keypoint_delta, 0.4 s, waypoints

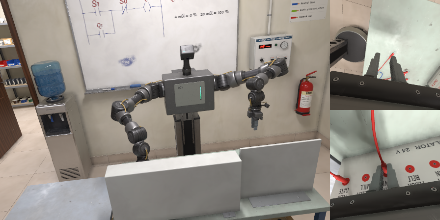R -182 856 992, 3 87 -49, 100 0 6, 11. L 506 748 1372, 0 100 0, 9 0 -100, 24. Base. Camera 960, -4 39 92, 100 9 0

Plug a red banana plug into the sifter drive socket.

R501500489510500500489500499 B500500500
